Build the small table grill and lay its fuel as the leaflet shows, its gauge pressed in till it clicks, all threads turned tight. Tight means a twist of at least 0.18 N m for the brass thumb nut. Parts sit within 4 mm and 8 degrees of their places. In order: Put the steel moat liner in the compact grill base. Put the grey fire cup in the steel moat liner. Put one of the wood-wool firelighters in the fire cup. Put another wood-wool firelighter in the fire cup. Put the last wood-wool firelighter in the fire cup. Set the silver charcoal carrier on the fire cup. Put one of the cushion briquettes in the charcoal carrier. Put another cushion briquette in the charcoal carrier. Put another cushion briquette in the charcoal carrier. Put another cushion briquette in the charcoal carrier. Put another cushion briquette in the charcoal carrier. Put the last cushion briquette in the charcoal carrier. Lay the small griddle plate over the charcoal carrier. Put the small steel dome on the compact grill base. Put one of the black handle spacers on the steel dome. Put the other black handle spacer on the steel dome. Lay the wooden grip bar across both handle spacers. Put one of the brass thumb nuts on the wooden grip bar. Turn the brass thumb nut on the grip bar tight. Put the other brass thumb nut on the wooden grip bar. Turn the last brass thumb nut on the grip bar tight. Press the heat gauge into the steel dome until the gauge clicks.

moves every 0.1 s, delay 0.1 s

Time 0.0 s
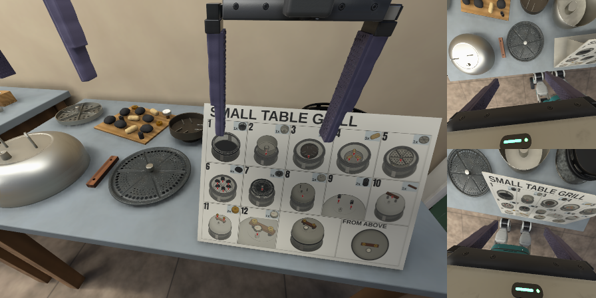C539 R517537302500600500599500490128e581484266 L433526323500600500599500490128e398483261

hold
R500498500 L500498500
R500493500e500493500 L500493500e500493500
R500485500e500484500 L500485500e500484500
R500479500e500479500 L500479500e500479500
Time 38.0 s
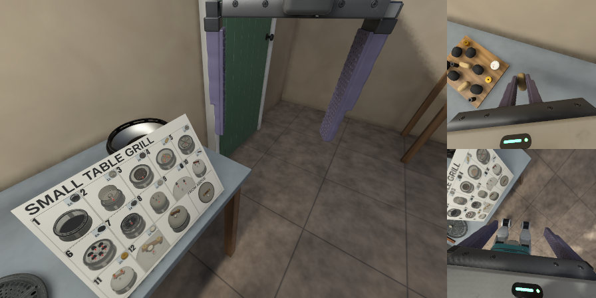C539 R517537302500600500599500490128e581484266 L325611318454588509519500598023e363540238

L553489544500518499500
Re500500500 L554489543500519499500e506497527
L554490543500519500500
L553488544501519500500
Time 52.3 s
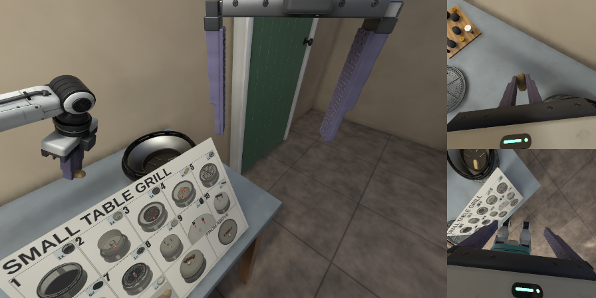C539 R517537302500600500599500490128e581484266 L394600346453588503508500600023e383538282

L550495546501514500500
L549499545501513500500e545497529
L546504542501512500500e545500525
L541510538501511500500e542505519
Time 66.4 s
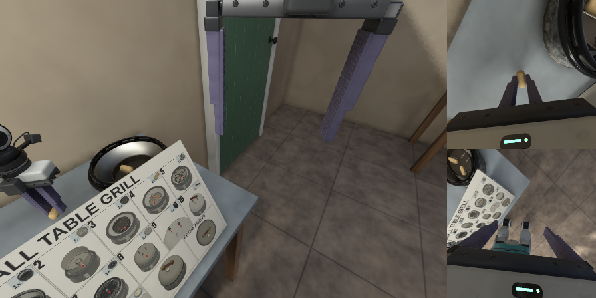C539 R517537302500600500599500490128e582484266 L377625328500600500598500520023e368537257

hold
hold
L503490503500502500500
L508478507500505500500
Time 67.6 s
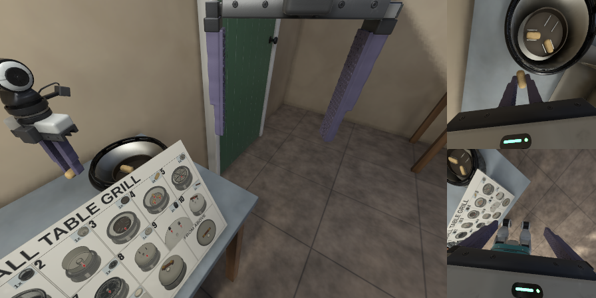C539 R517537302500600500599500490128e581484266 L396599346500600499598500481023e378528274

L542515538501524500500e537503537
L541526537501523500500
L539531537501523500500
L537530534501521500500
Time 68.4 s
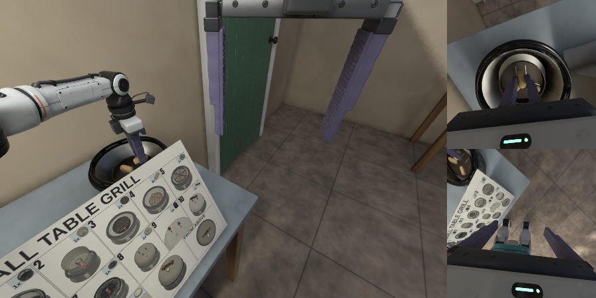C539 R517537302500600500599500490128e581484266 L428615374500600499569499428023e412537301

hold
L499500500
hold
hold
L500502500
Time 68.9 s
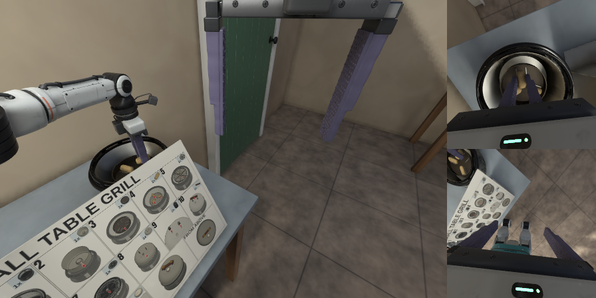C539 R517537302500600500599500490128e581484266 L429616374500600500568500426023e413538302

L501505501501499500500
L502516501
L501524500500500500500
L500520500
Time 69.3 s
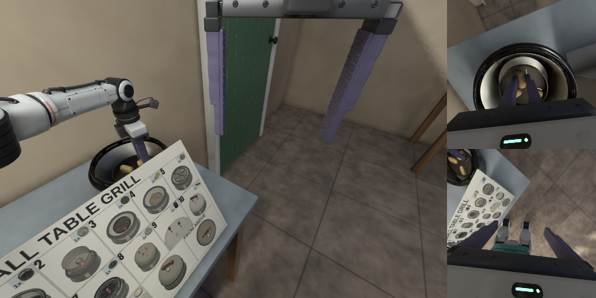C539 R517537302500600500599500490128e581484266 L429621375500600500568500427023e413539302

L500509500500500500510
hold
hold
hold
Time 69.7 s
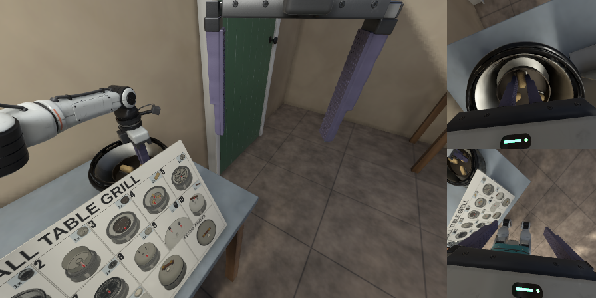C539 R517537302500600500599500490128e581484266 L429624375500600500568500427029e414542302

hold
hold
L500489500
Re500500500 L500476498e494483498
L501465487
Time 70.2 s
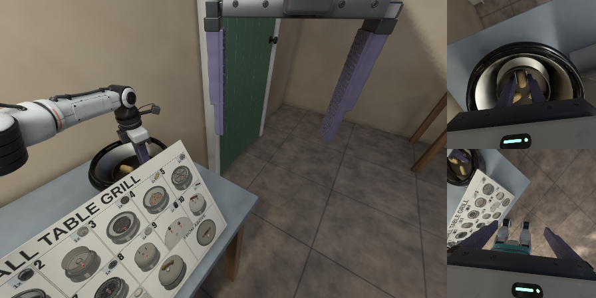C539 R517537302500600500599500490128e581484266 L429623374500600500568500427033e414541302

L503459474
L504456462
L505454454
L505454451e466472470
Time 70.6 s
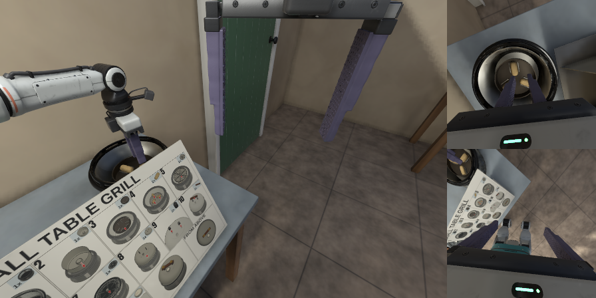C539 R517537302500600500599500490128e581484266 L430606365500600501568501427033e401530295

L505454450
L505454450
L505454450
L506455452
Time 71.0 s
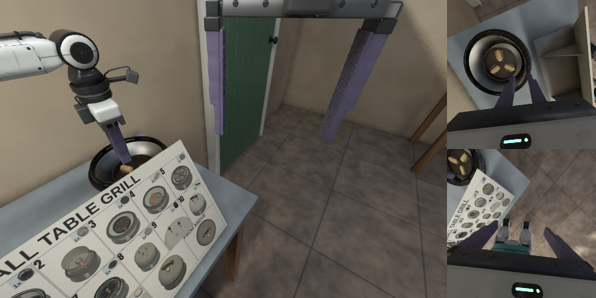C539 R517537302500600500599500490128e581484266 L432586344500600502568501427033e387520282

L505459456
L504469466
L502479477e496492490
L501490489
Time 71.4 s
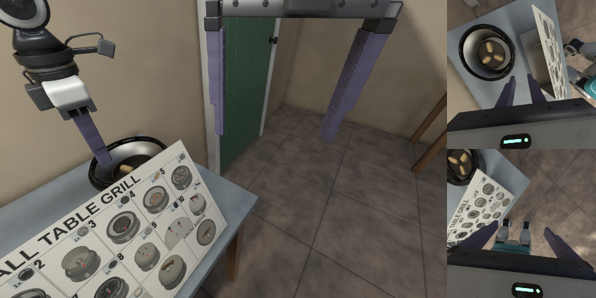C539 R517537302500600500599500490128e581484266 L434569325500600501568501427033e381516274

hold
L500500500
hold
B499500499
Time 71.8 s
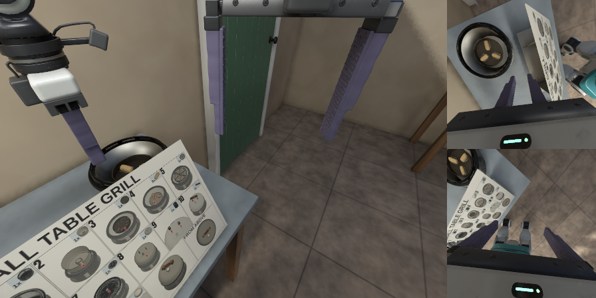C539 R517537302500600500599500490128e581484266 L434566323500600500568500427033e381514272

B492500493
B478500482
B463501469
L501498497 B451502458
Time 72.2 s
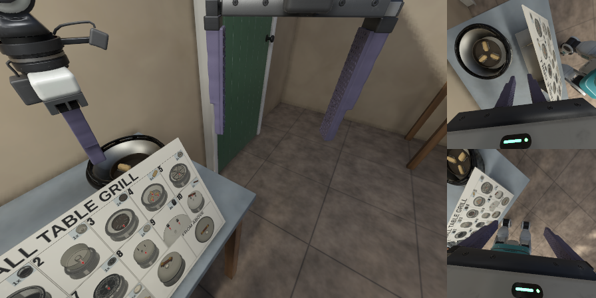C539 R517537302500600500599500490128e581484265 L435566322500600500568500427033e381514271

R501499498 B444502452
L501500500 B442503450
B445503452
B453502458
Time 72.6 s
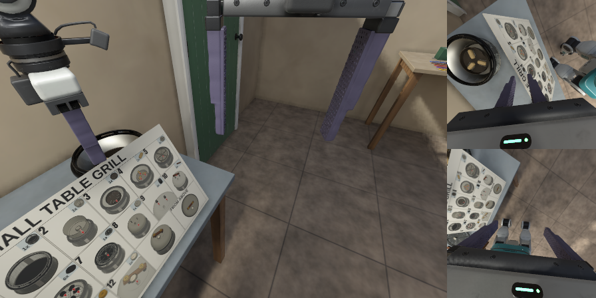C539 R517537302500600500599500490128e581484266 L435566323500600500568500427033e381514272

B464501468
B478501481
R499501502 L499501501 B491500495
R498501502 L498501501 B490500510
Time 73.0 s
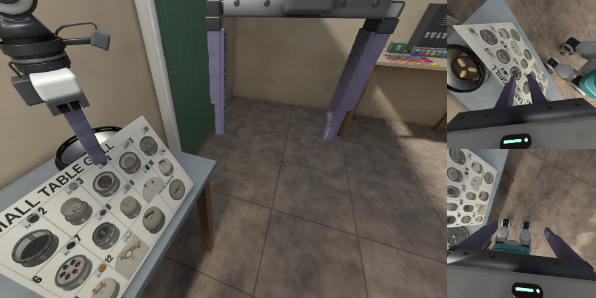C539 R517537302500600501599500490128e581484267 L435566323500600500568500427033e381514273

B477499525
B460499539
L498498495 B449498549
R499499498 B443497553
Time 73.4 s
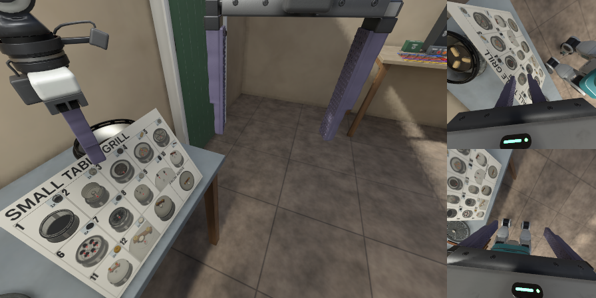C539 R517537302500600500599500490128e581484266 L435566322500600500568500427033e381514272

B444497553
B450498548
B460499538
B474499525
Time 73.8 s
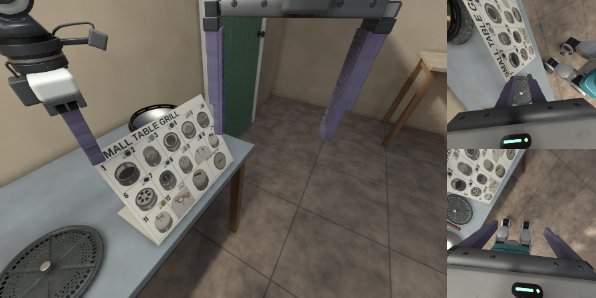C539 R516537302500600500599500490128e581484267 L434566322500600500568500427033e381514272

B490499512
R502501502 L502501503 B508500510
B525501521
R499501503 B539501537
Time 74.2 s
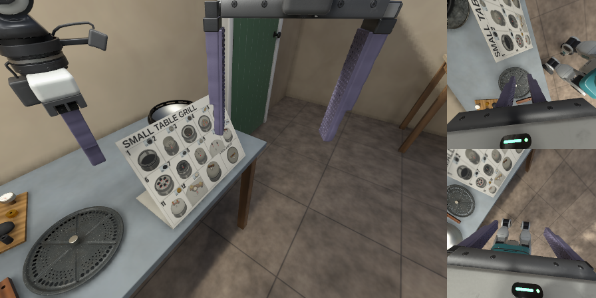C539 R517537302500600501599500490128e581484267 L434566323500600501568500427033e380514273

B549502548
L499501500 B554503554
L499500500 B554503554
R499500500 B548502548
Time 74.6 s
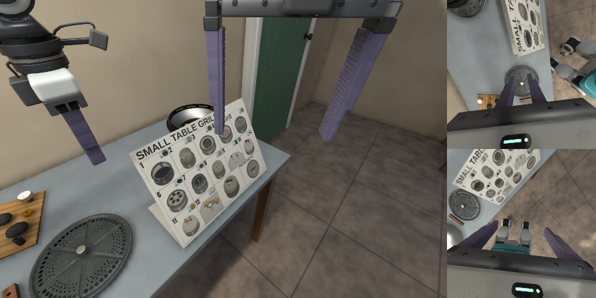C539 R516537302500600500599500490128e581484266 L434566322500600500568500427033e380514272

B536501536
B521501522
L501499498
R501499497
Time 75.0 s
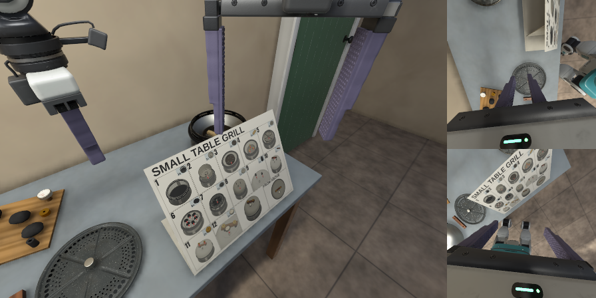C539 R516537302500600500599500490128e581484266 L434566322500600500568500427033e380514271

L501499499
hold
hold
hold
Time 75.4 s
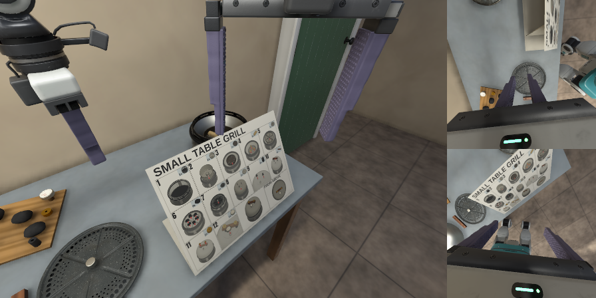C539 R517537302500600500599500490128e581484266 L435566323500600500568500427033e381514272

hold
L490503501501496499500
L477508502501492499500
L459514503502486498500
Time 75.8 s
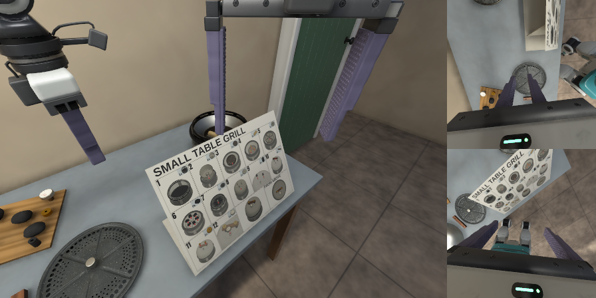C539 R517537302500600500599500490128e581484266 L433566323501600501570500428033e379515271

L446518503504481497500
L439520502505478497500
L437521501505477498500
L436521499505477498500
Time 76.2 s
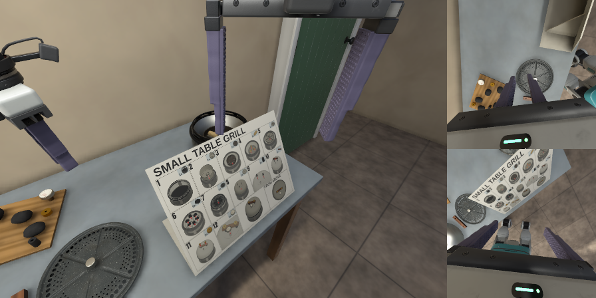C539 R517537302500600500599500490128e582484266 L412574324504600506586500449033e370526259

L436522497505477499500
L436522495505477499500
L436521493505477500500
L436521491506477501500e497523469
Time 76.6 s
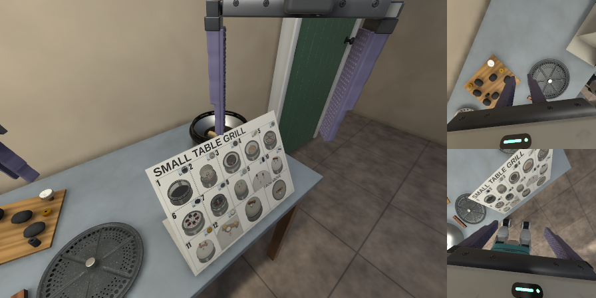C539 R517537302500600500599500490128e582484266 L384583323504599515598499481033e364538243

L437521489506476501500e499523471
L437521487506476501500e500520473
L437521485506477502500e502519474
L437522481505477503500
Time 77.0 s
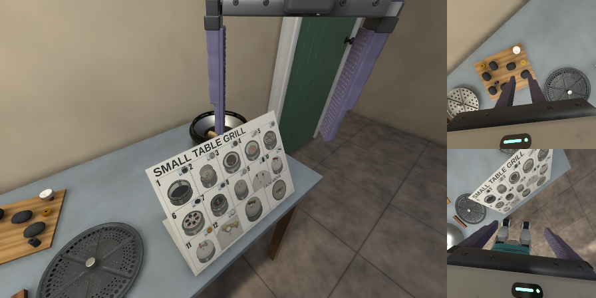C539 R517537302500600500599500490128e582484266 L356592318497597524599499517033e363547230

L438521480505476503500
L438521477505476503500
L439521476505477504500e504513485
L439521474505477504500
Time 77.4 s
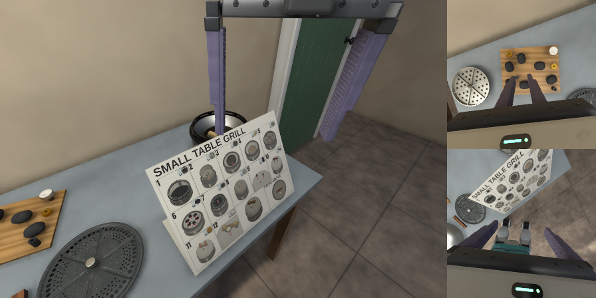C539 R517537302500600500599500490128e582484266 L329602309485595527586500550033e364553221

L440520472505477504500
L441520469504477505500
L443520468503477506500e501505499
L446519467503478505500
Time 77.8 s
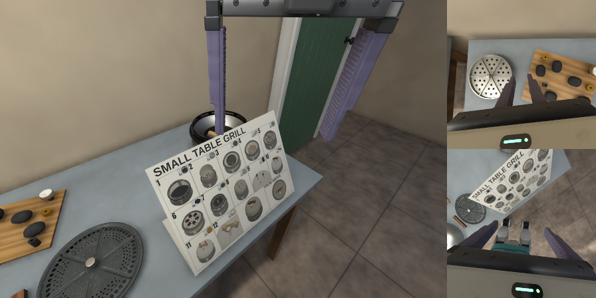C539 R517537302500600500599500490128e581484266 L303611296470592526564499577033e365556217

L451517469503480505500
L463515476502485504500
L477512486501491503500
L489506495500496502500
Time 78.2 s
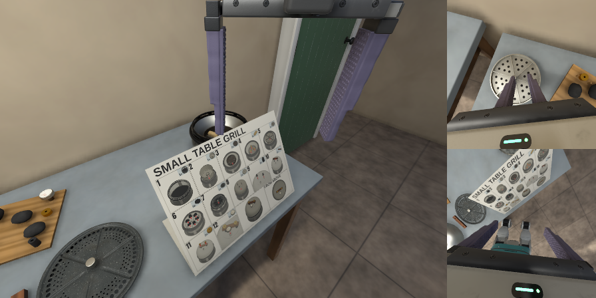C539 R517537302500600500599500490128e582484266 L282620282459589518540499592033e365557219

L497501499
hold
hold
L498501499500492500500
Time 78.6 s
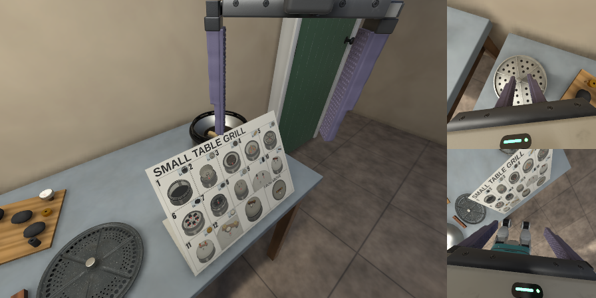C539 R517537302500600500599500490128e581484266 L279621281456588517536500593033e365557219

L496502497500485500500
L496502496500483500500
L496505496500484500500
L497518497500490500500e500500511
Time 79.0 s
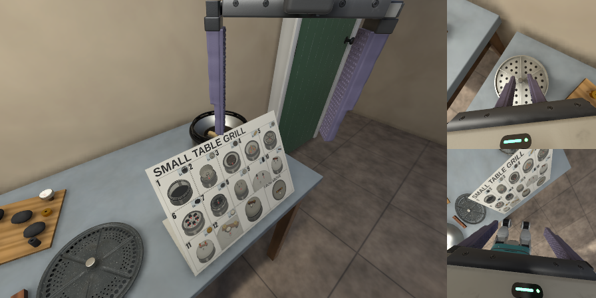C539 R517537302500600500599500490128e581484266 L278622280454588511523500597033e364555223

L499529499500496500500e501504509
L500523500
L500509501
hold
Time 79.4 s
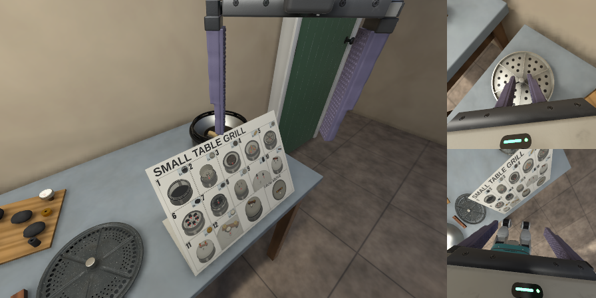C539 R517537302500600500599500490128e582484266 L277630279453588504510500599033e364555227

hold
L500500500500500500467
hold
hold
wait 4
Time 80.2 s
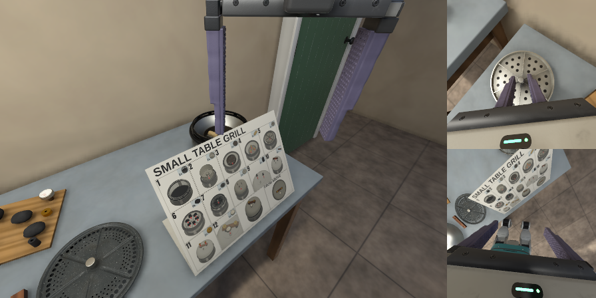C539 R517537302500600500599500490128e581484266 L277631279453588505510500599033e364555227

hold
hold
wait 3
L502488501
L507475504
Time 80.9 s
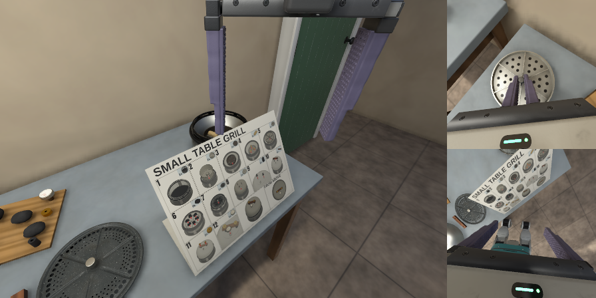C539 R517537302500600500599500490128e581484266 L277631279453588505510500599015e364555227

L520470513
L533471521
L540478526
L543486528e501502498
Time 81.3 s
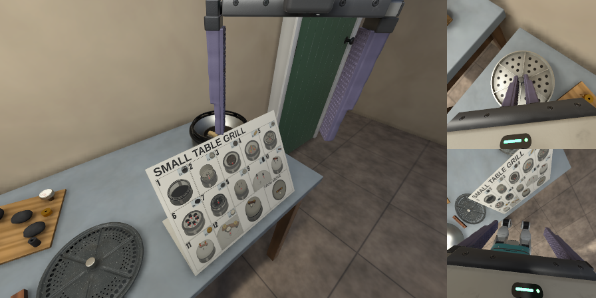C539 R517537302500600500599500490128e581484266 L286620284453588505510500599015e364554222

L545492530
L547495531
L547497530
L546496530
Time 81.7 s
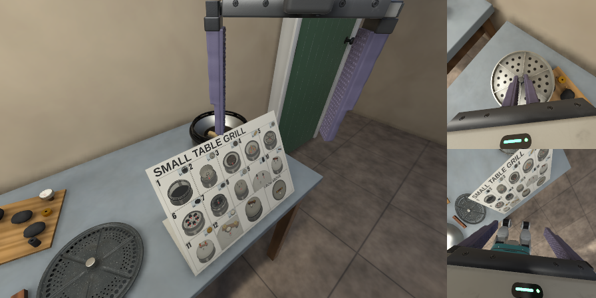C539 R517537302500600500599500490128e582484266 L302616295453588505510500600015e364553223

L546496530e497481520
L547496530e498479524
L547497529e499481527
L546496529
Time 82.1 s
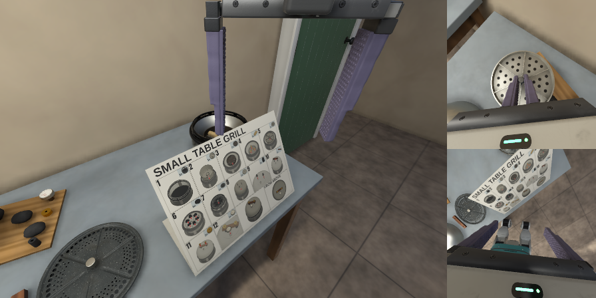C539 R517537302500600500599500490128e581484266 L325615309453588505510500599015e363546232

L546496529
L546496530
L546496530
L546496529
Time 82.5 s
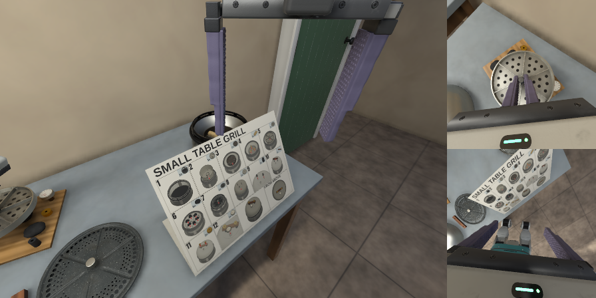C539 R517537302500600500599500490128e582484266 L345613322453588504510500600015e364539247

L545496529
L543498528
L535504523
L525509516
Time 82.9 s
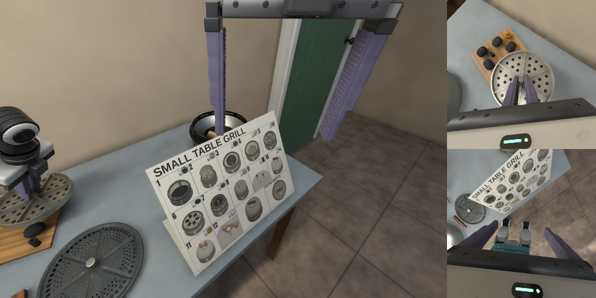C539 R517537302500600500599500490128e581484266 L365612335453588504510500599015e371533264

L513507508
hold
L500499500
hold
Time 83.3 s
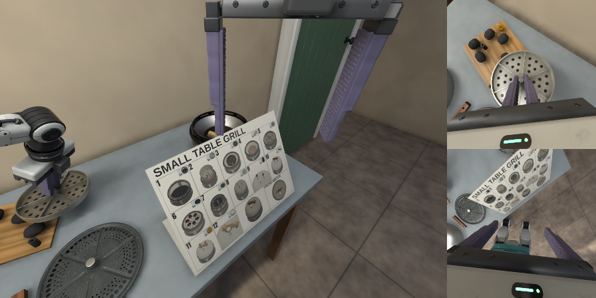C539 R517537302500600500599500490128e582484266 L372615339453588505510500599015e374533270

B501500498
B509500489
B524499473
L502500503 B536499459
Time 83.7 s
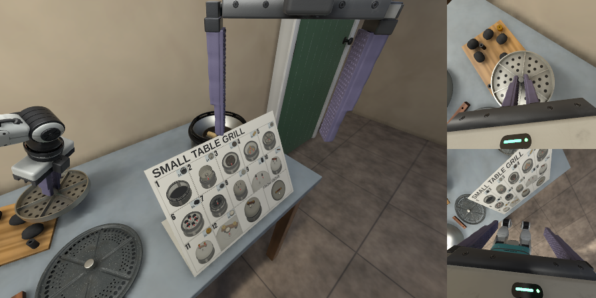C539 R517537302500600500599500490128e582484267 L372615339454588505510500599015e375533271

R503502504 B538499456
B528499467
B512499486
R498498496 L497498496
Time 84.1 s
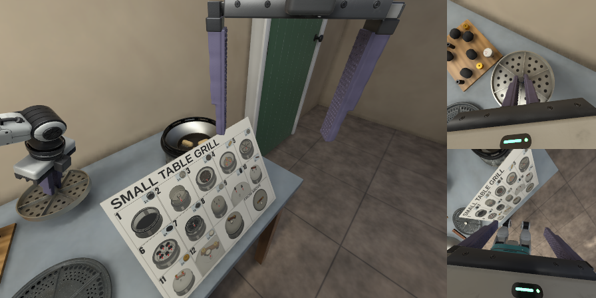C539 R517537302500600500599500490128e582484265 L372615339453588504510501599015e375532270

hold
hold
hold
L501499500
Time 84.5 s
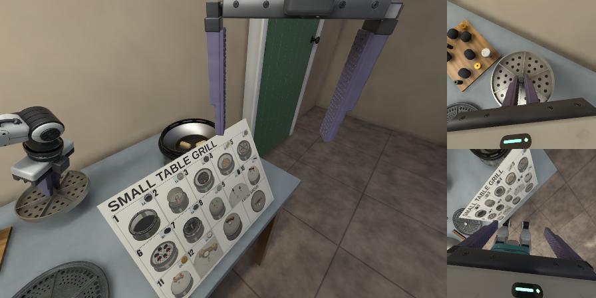C539 R517537302500600500599500490128e582484266 L371615339454588505510500599015e374533270

hold
hold
R500500500
hold
L502498501500501500500
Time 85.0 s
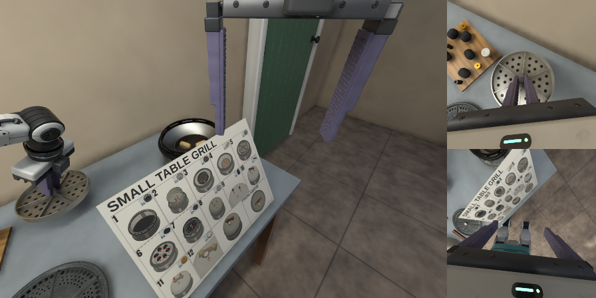C539 R517537302500600500599500490128e582484266 L371615339453588505510500599015e374533270

L511494507500505500500
L521489515500511500500
L531485522500516500500
L539482527500519500500
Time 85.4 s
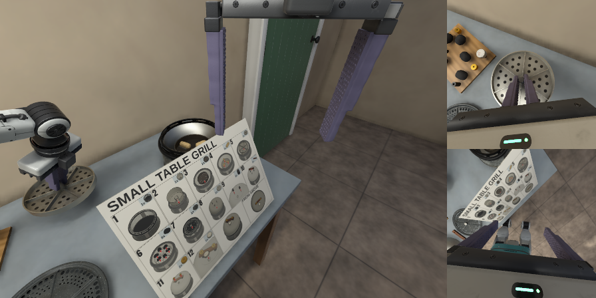C539 R517537302500600500599500490128e582484266 L377612343454588510521500598015e376532272

L542480529500521500500
L542479529500521500500e515488516
L542479528501521500500e516487516
L542480529501521500500
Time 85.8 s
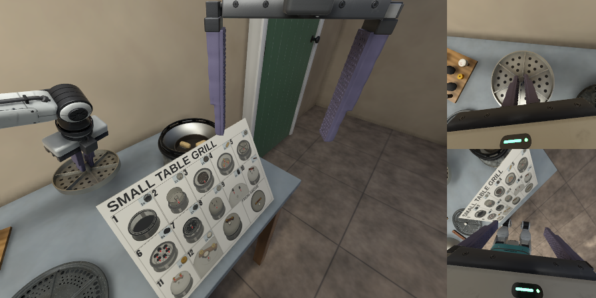C539 R517537302500600500599500490128e582484266 L396603356459588523550500586015e381528278

L543480528500521500500
L543481528500521500500
L543485529501521500500
L544490529501521499500e521494516
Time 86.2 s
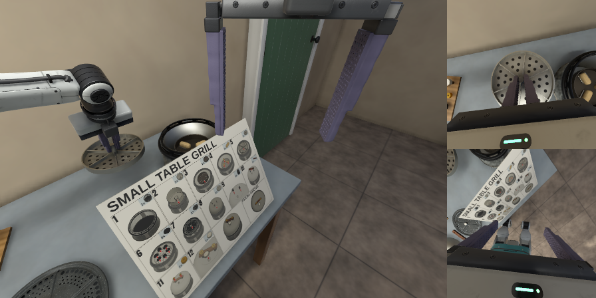C539 R517537302500600500599500490128e581484266 L414595368469588535575500566015e389524285

L545495529500522500500
L546498530500523500500
L547500529501523500500
L547499529501522500500
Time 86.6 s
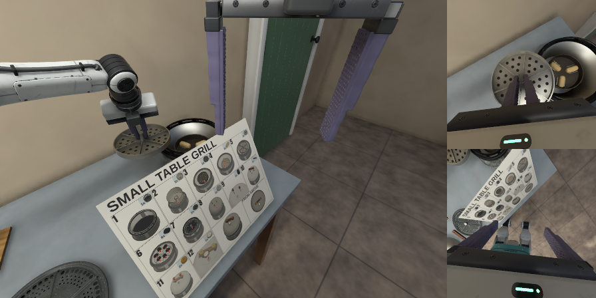C539 R517537302500600500599500490128e581484266 L434594381482589543593500538015e399523293

L547499529501522500500
L547500529500523499500e532506516
L546502528501523500500
L544505527501521500500
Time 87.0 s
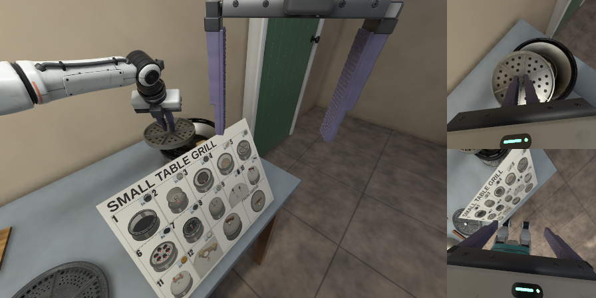C539 R517537302500600500599500490128e581484266 L452594392496589546600500509015e412526300

L538518523501518500500
L528529517501514500500
L514532509501508500500
L504526503
